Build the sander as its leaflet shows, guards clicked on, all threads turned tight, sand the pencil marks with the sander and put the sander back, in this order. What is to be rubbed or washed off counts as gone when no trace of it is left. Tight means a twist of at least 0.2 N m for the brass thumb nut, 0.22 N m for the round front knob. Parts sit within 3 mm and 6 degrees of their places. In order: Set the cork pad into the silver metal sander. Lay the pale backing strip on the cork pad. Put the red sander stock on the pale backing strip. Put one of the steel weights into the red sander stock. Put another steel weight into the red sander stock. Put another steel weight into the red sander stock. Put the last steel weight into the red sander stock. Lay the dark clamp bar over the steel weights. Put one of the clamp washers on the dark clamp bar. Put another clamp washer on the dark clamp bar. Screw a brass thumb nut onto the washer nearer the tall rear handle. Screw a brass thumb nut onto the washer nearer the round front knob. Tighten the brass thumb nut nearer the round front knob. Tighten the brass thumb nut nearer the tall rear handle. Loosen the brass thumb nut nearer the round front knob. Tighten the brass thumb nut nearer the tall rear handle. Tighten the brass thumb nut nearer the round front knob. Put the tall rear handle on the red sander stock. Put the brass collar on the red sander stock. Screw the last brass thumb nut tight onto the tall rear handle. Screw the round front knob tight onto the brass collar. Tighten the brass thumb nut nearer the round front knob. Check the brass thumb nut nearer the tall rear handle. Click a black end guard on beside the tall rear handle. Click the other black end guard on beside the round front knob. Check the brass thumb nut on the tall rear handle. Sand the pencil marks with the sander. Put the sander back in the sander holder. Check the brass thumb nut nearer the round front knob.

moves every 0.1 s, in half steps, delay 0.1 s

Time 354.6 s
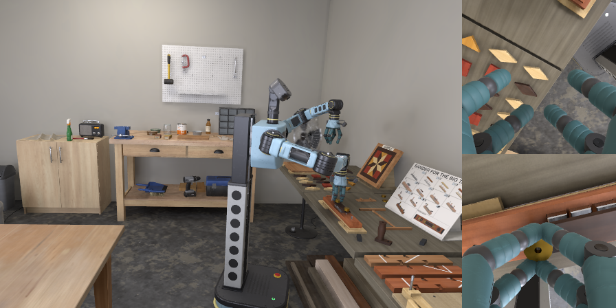C512 R652645666500600500505500400000t519496629i519507632m481503629r481492632e610581603 L658578735500600499417500445048t519532631i519468631m481487631r481512631e623548799

R498500499500344500500
R498500499502344500500
R498500499502346500500
R498500499502346500500
R498500499500346498500
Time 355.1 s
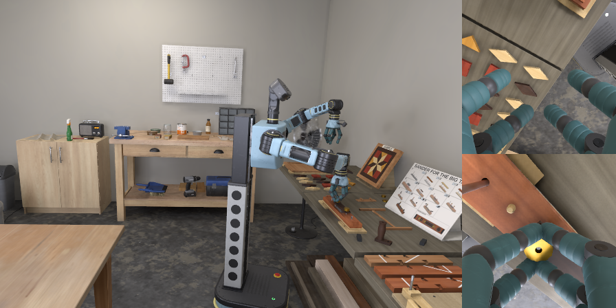C512 R652645666500600500589500455000t519496629i519507632m481503629r481492632e610579603 L658578735500600499417500445048t519532631i519468631m481487631r481512631e623548799

R498500499500346498500
R498500499500346500500
R498500499500352500500
R498500499500392500500
R498500499500438500500
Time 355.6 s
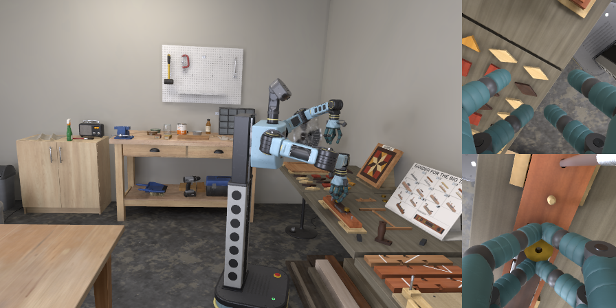C512 R652645666500600500584500554000t519496629i519507632m481503629r481492632e611577603 L658578735500600499417500445048t519532631i519468631m481487631r481512631e623548799

R498500499500474500500
hold
hold
hold
hold
